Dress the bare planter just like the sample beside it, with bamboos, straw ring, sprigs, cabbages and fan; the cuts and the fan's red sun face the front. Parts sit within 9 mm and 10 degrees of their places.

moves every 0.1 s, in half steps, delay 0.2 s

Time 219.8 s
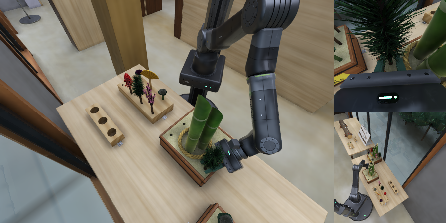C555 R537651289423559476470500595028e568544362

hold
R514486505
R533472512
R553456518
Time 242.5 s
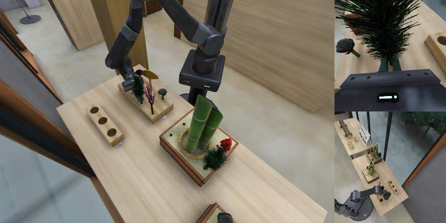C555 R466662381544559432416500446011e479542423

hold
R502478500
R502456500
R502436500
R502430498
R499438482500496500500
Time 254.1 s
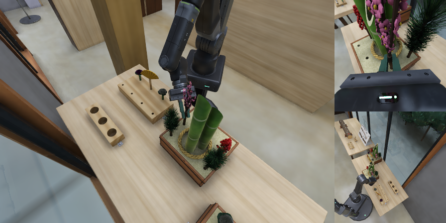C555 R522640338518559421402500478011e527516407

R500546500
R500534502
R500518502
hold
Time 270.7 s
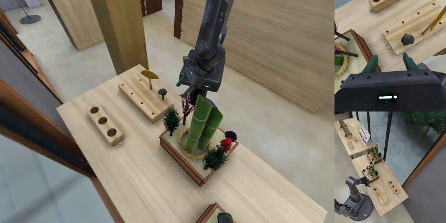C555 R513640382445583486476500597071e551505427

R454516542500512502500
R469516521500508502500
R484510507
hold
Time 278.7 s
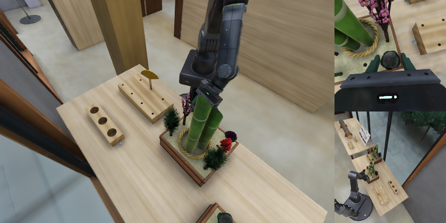C555 R535648351452582469446500584060e557512404

hold
hold
R508484508
R519466515
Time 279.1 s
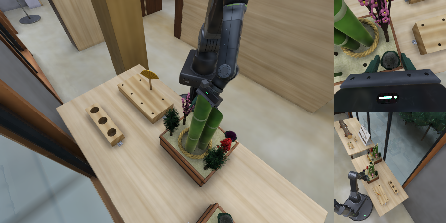C555 R535648351452582469446500584060e557512404

R529452519
R531452519500496500500
R527468513498488500500
R520488505496480500500
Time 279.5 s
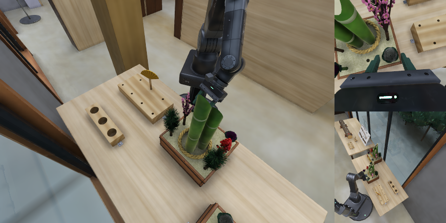C555 R540639354452582469445500584060e559507416

R508496500492472500500
R496496502490466500500
R480492509488462501500
R467490516488462501494
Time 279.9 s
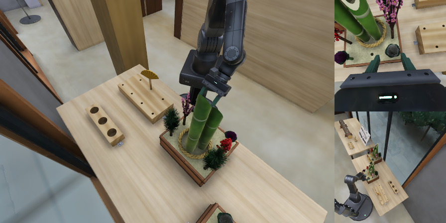C555 R542637355459580456430504571060e559506422

R449488532490464500500
R440488549492466500489
R441488561494472500500
R445492567498478500500
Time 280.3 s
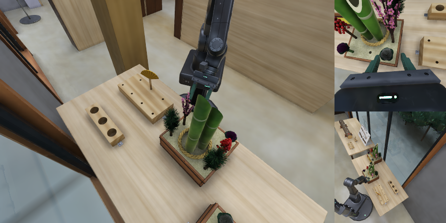C555 R532635361473576441413508549049e556504433

R445496575502484500496
R446500587504486500500
R448502597506490502496
R451504600508494502500
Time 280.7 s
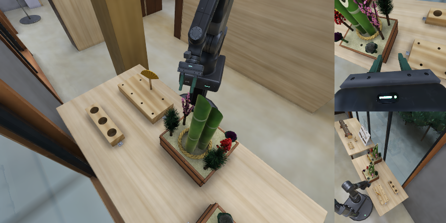C555 R521634377483576437407509536045e557503443

R451506600508498500496
R449508601508500500500
R443512597506502500500
R434514589504504502500
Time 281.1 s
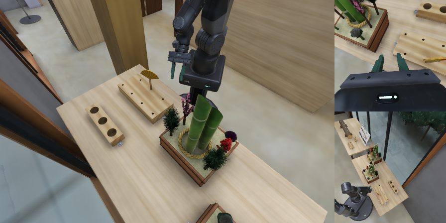C555 R511635399485579440406508533037e558503445

R419522576504506504500
R409532558502506506500
R406542536500504508500
R409548514500504510500
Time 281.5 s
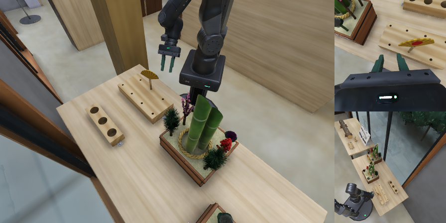C555 R495639416482579442407505536037e540505445

R428546499502504508500
R454536492502502506500
R476522491
R492508494
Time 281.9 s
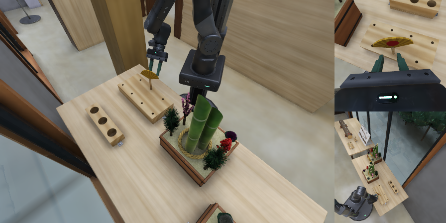C555 R479649417477579443407500537037e518511445

hold
hold
hold
hold
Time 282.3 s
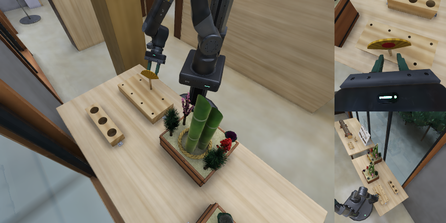C555 R478649417477579443407500537037e516512445

R502500498
R502500496
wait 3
R500508494500494500500
R495520486500490500500
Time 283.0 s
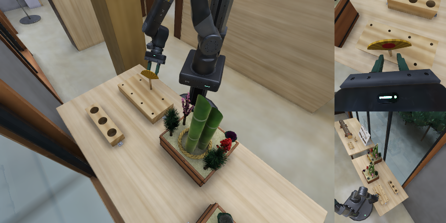C555 R478650416477579443407500537037e516512445

R491534474500488500500
R490540468500490500500
R493536470
R497528480
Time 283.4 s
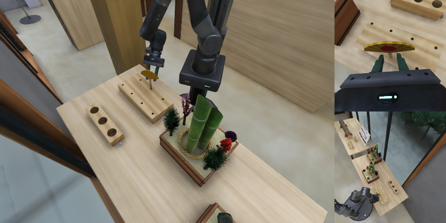C555 R476656412482579441405500530037e506517443

R500514490
hold
hold
R502498500500498500463
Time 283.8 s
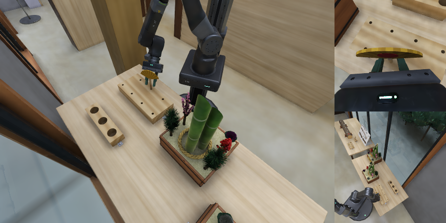C555 R476660409482579441405500530037e501520441

hold
hold
hold
hold
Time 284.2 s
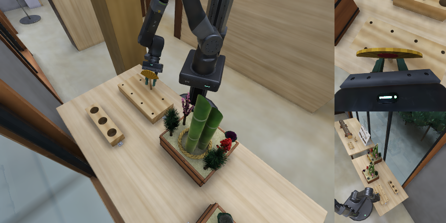C555 R476660409482579441404500529012e501520441

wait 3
R502480500
R502458500
R502438498
R504432496
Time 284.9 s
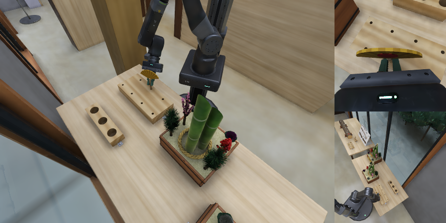C555 R476657409482579441404500529011e506517441

R515446481500504500500
R528468463498510498500
R543480438498514498500
R554480423496518500500
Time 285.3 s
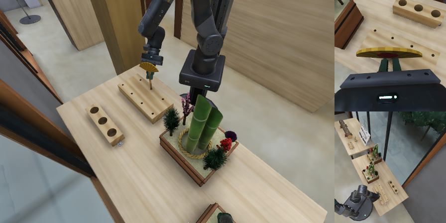C555 R478645406481579441405500531011e522510439

R564474417496522502500
R566468419494522504500
R568462423494522508500
R569456427492522510500
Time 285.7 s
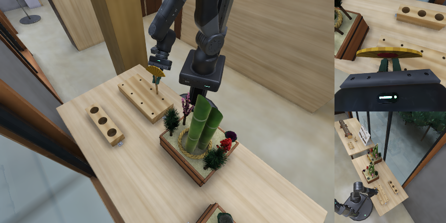C555 R489640390472577443410501544011e538506435

R567448431492520510500
R563444435492516510500
R553448441494510508500
R546454452496508504500
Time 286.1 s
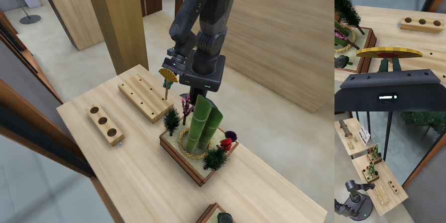C555 R503631375458572445419496558011e555503441

R542458454498506502500
R549456446498502500500
R559452433498502498500
R569454427500500496500
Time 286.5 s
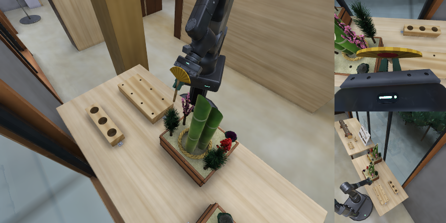C555 R515619363452569446423495563011e560503447

R573462424502498494500
R576478422504500490500
R579498424503500488500
R579524428506502490500
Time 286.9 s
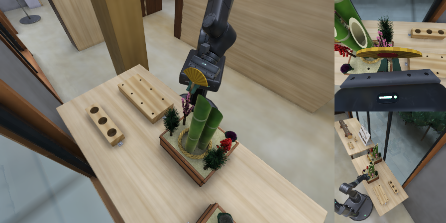C555 R528612349454571447423497563011e559503444

R573546438508504490500
R562564453508506492500
R547574470506506494500
R527564485
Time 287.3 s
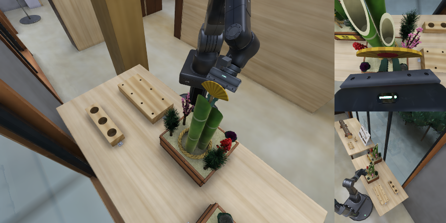C555 R544618335458577452424499566011e559505424

R510546496500502498500
R500524502
hold
R500498502
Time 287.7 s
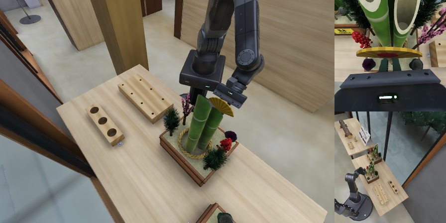C555 R550630332458579455426500568011e561508412

hold
hold
hold
R498498502
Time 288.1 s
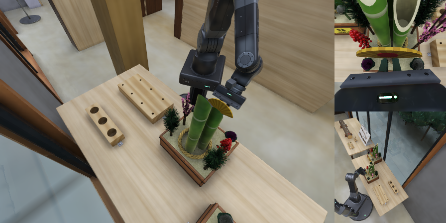C555 R550631332458579454426500568011e561508412

R496498504
hold
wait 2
R500508502
R502516504
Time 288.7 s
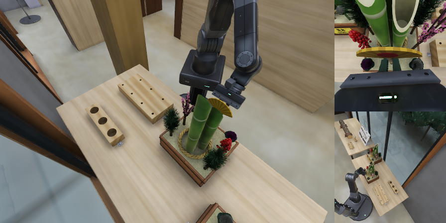C555 R549630332458579454426500568011e561508413

R502520502
R500522502
R498528502
R500534502
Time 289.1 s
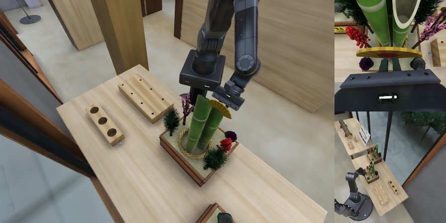C555 R549635332458579454426500568011e561510409

R500544502
R500550502
R500546502
R500536502
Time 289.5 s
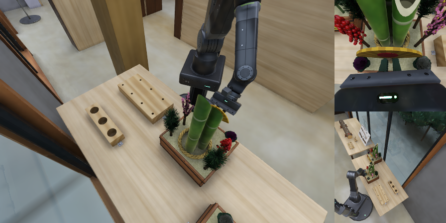C555 R549645332458579454426500568011e563513400

R498518502
hold
hold
R500500502500500500517
